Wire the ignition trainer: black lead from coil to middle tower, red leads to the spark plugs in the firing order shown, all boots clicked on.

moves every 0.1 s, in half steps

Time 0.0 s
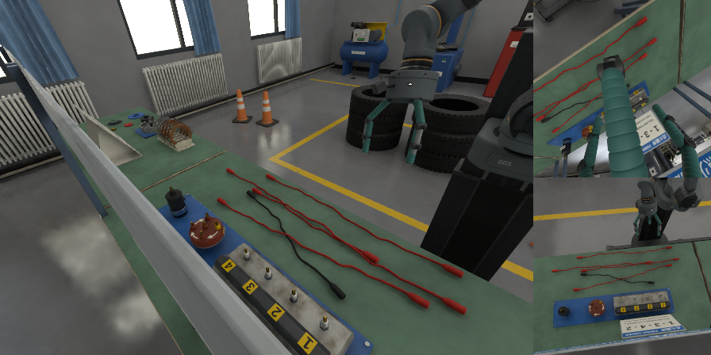C534 R574582384485593468584495446128e624482377

hold
B500497500
B500488500
B500475500
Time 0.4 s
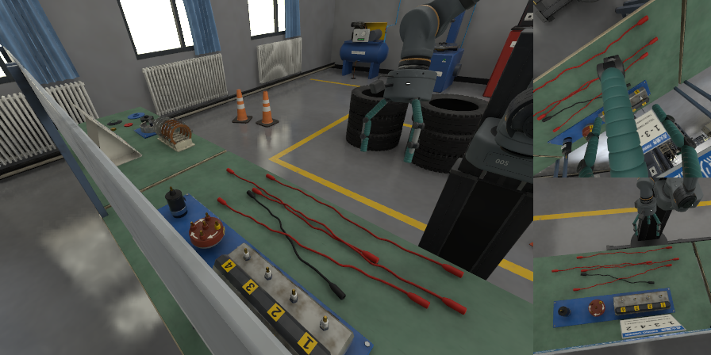C534 R572582385484594468584496446128e623482379

B500463500
B499454499
B499447499
B500441500
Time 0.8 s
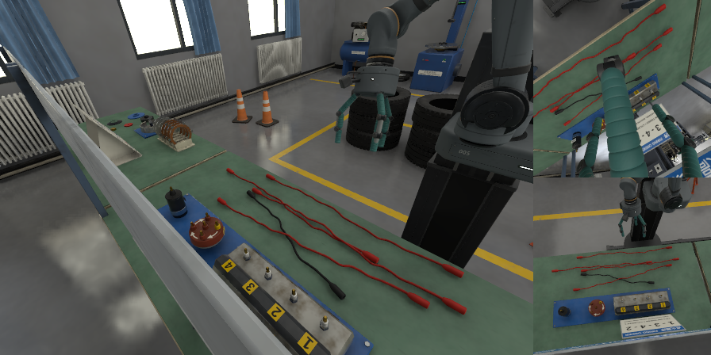C534 R557582402485593468584495446128e609482393

B500437500
B500436499
B500438499
B499442500
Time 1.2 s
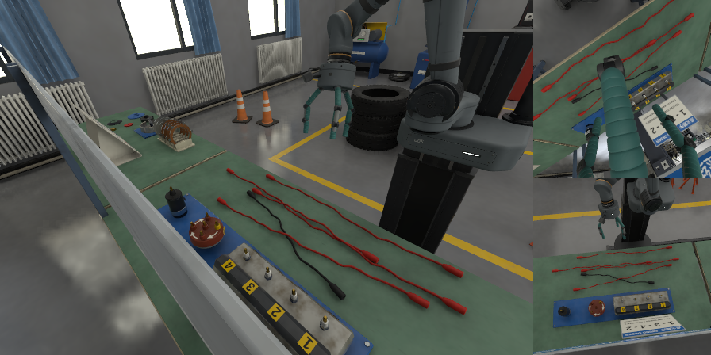C534 R536582422485593468584495446128e589482413

B499448500
B501457500
B500467500
B499477500
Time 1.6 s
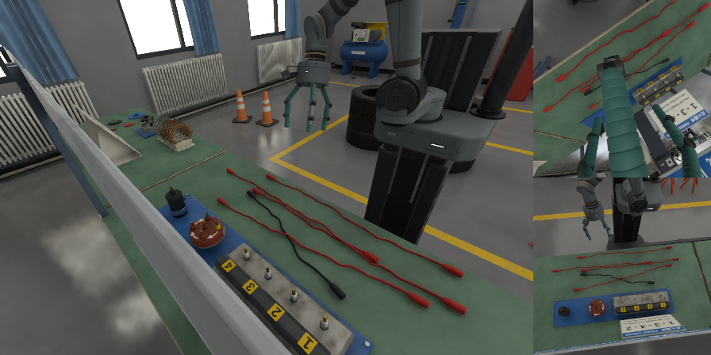C534 R524582435485593468584495446128e576482428

B500489500
hold
hold
hold
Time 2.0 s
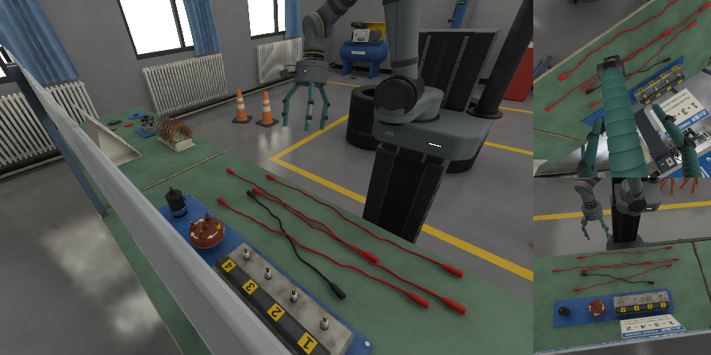C534 R524582435485593468584495446128e574482429

hold
hold
hold
hold
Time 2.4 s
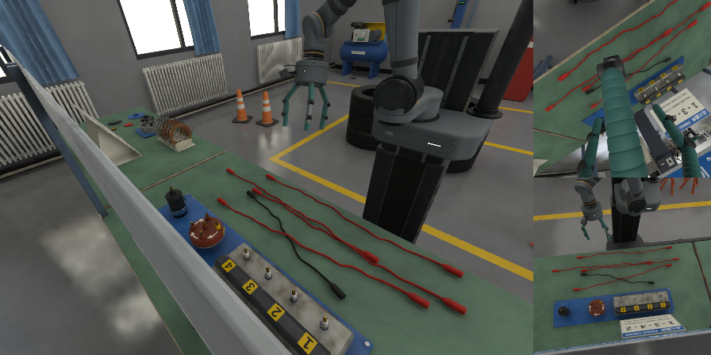C534 R523582436485593468584495446128e574482429

R484506494504488499460
R470512490508476498460
R470512490512470499460
R478508494512466499460
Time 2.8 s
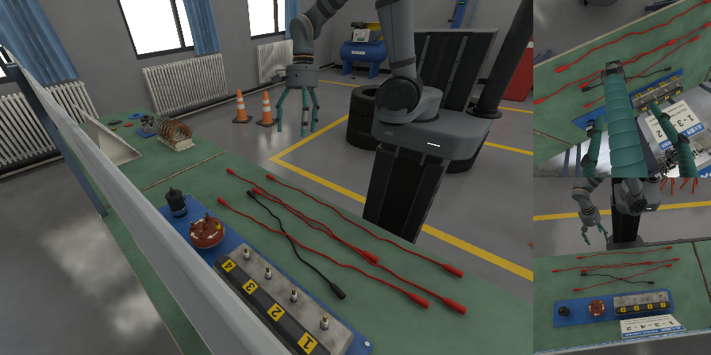C534 R518584434492596472593497462111e569484430

R484506494512464499460
R482508497512466499460
R480508495512466499460
R482508495512466499460
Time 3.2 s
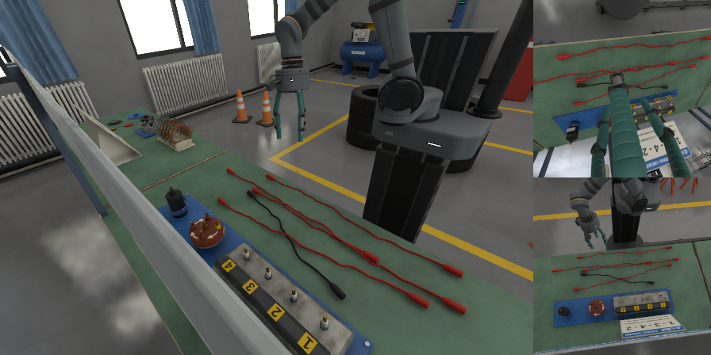C534 R514586433500598480599498488075e563485430

R484510494510464499460
R482510495510464497461
R482510497510464497500
R482512497510466497500
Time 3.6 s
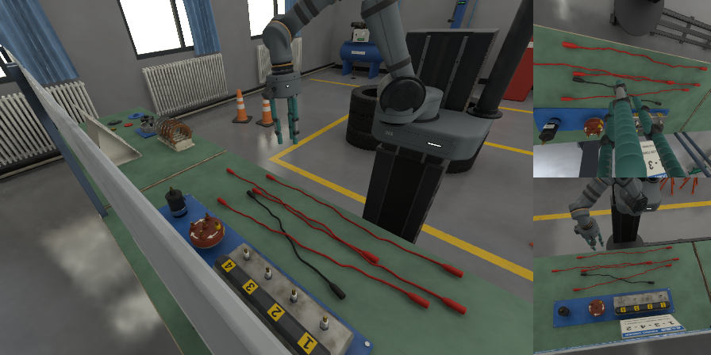C534 R510588432507599489599495516039e556488428

R484512496510466497500
R484512496510464497500
R482512497510464497500
R484512496510464497500
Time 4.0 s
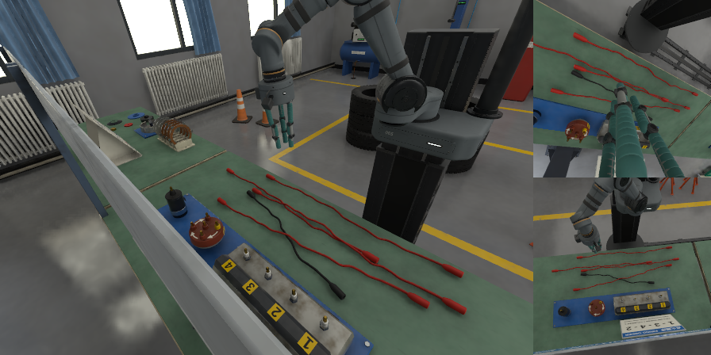C534 R507591431511599499590490542032e550490426

R484514496508464498500
R484514496507464496500
R485514498509466495500
R484516496509466495500
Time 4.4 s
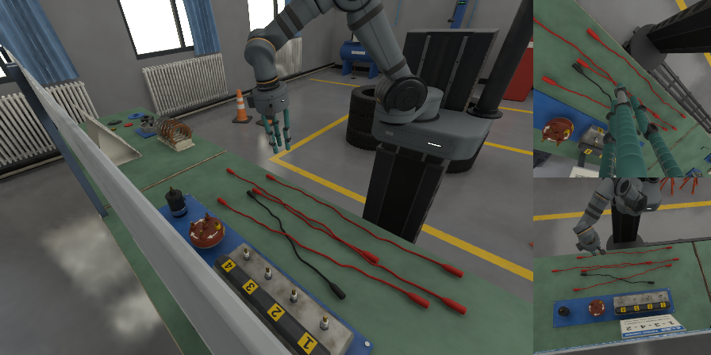C534 R503594430513599509575484564032e545493423

R486516496507464496500
R486516496507464496500
R485514498509464495500
R487516497509464495500
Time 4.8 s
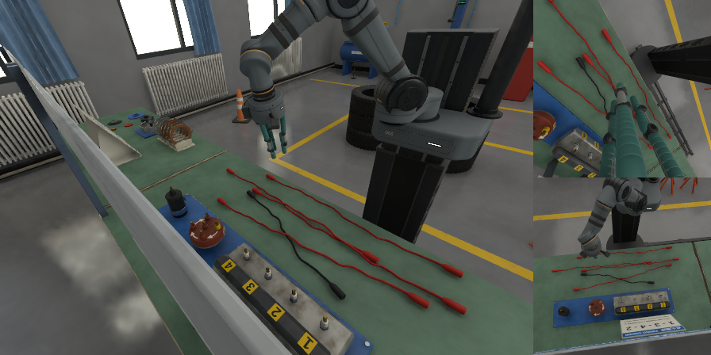C534 R500598429513597519554477581032e541496419

R487516497507464494500
R487516497507464494500
R487516497509464495500
R486518496509464493500
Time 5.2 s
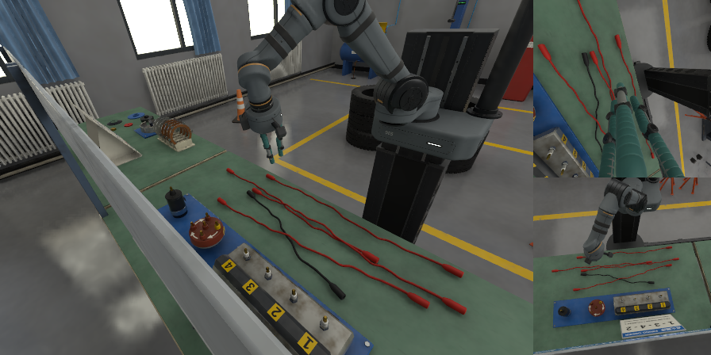C534 R497601429511595529528469591032e538499415

R488518495509464493500
R487518499509466493500
R487516499507466494500
R487516497506464492500
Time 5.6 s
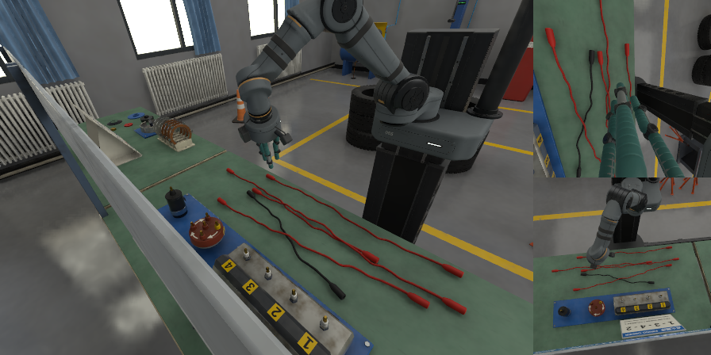C534 R494605428507593537501463593032e535502411

R487518497508464492500
R487518499509464493500
R489518499509464493500
R489518499510466491500
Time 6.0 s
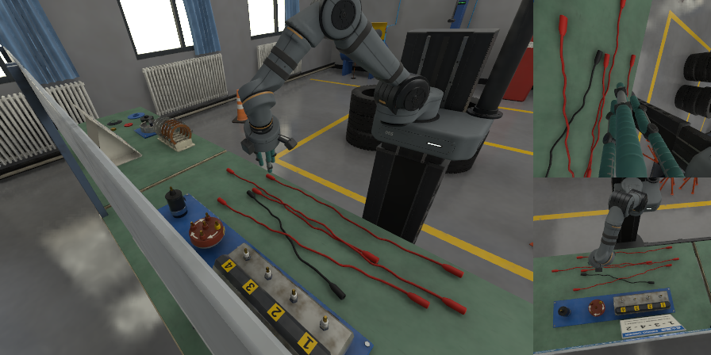C534 R492609428502590545473457587032e534505407

R487518499510466491500
R487518499508466492500
R490518501508464492500
R490518501508464492500
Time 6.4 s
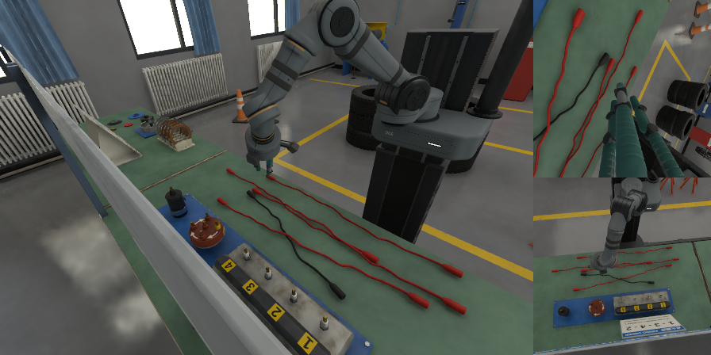C534 R489613428495586550449455573032e532508404

R488518501510466491500
R488518501510466491500
R488520501510466491500
R490520503510466491500
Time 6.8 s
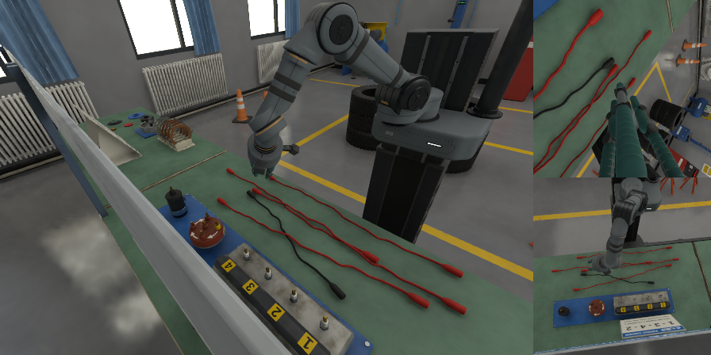C534 R487617428488583554431454555031e531511401

R490518503510466493500
R490518503512464490500
R490518503512466490500
R490520503512466490500
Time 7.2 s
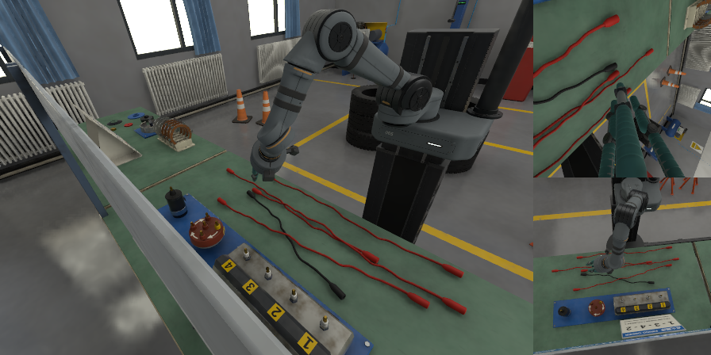C534 R485622429478579557414456528032e530514399

R488520503512466490500
R491518505512466490500
R491518507512466490500
R491520507512468492500
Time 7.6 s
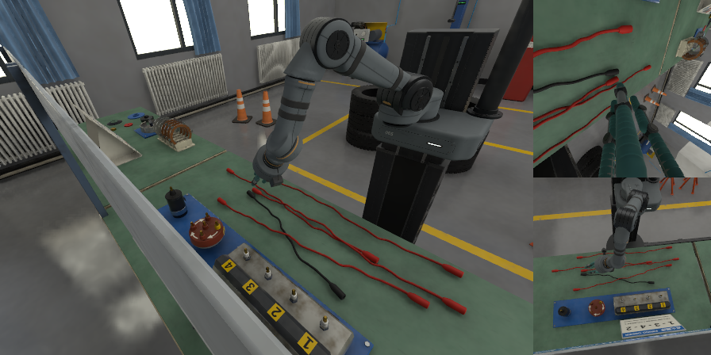C534 R483626430468576557408461500032e528517397

R491530511512468492500
R487538514510470493500
R486544518505484495500
R488544518501496498500
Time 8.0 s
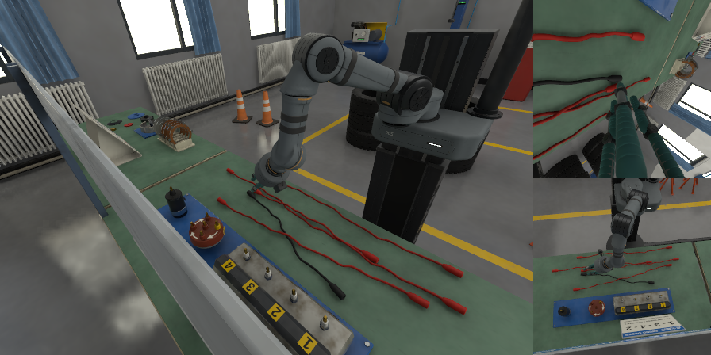C534 R480635434462574556407466482032e524524398

R493528510
hold
R502500499
hold
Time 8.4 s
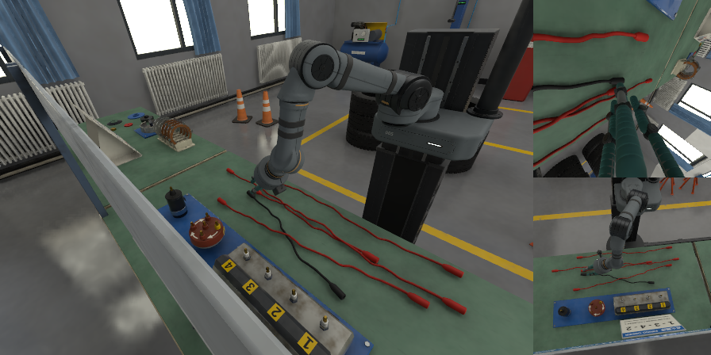C534 R479638434462574556408466482032e522527399

R499502502
R488512508
R479522514
R476528517
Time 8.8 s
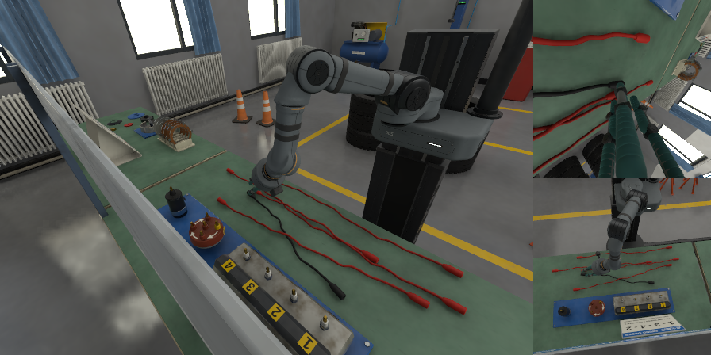C534 R476641436463574557407467482032e520530400

R478530519
R484524517
R487518514
R488510503
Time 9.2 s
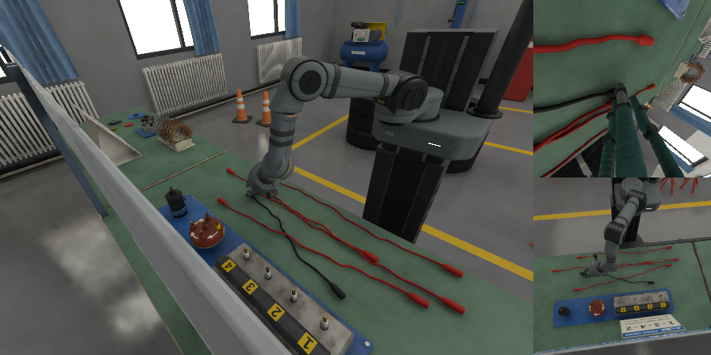C534 R473645439463574556407467482031e517535403

R487506497
R485502492
R487504491
R493508496
